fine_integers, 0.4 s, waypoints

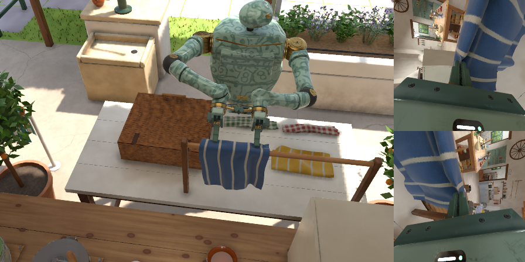R 700 -103 353, 91 1 -40, 40 -2 91, 2. L 702 66 354, 92 -1 -39, -39 -1 -92, 2. Base. Camera 1697 -39 1474, -68 -10 -73, -14 99 0
70018,-10326,35343,15233,15020,10024,225,70192,6565,35432,-15097,14982,-10034,240,0,0,0

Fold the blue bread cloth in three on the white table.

68163,-10322,36439,15361,15183,9874,380,68635,6483,36519,-15119,15077,-9903,392,-5,-3,-2
